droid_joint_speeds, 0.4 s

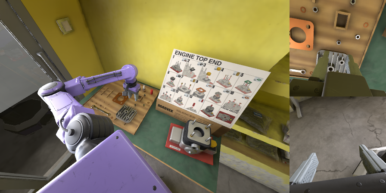R joints 16 26 53 51 -59 -52 36, -101 -287 486, -82 0 -57, 0 100 0, 94. L joints 121 107 54 123 -66 -109 73, 356 448 935, 2 0 -100, 33 -94 1, 40. Torso joints 778. Base. Head 48 50. Camera 102 57 1490, 43 47 -77, 74 -68 0

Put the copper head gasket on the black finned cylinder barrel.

[0.00, 0.00, 0.00, 0.00, 0.00, 0.00, 0.00, 0.00, 0.00, 0.23, -0.04, -0.32, -0.20, 0.15, -0.55, 0.57, 0.000, 0.000, 0.000, 0.000, 0.00, 0.00]
